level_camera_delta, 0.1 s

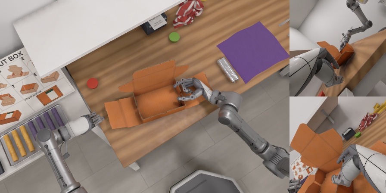R 117 1061 383, -95 21 -21, -21 4 98, 27, tips 14 21 133, 16 82 136, 7 47 80, -11 44 71. L -240 1092 261, 43 77 47, -77 59 -25, 14, tips 15 -29 134, 17 -72 135, 7 -47 80, -11 -43 71. Base. Camera 1136, -3 95 32, 100 3 0

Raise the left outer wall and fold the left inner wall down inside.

R499507500499500500506t499496501i498502500m500500500r500500500 L500500501500500500501t500500500i500501500m500500499r500500499 B500500500
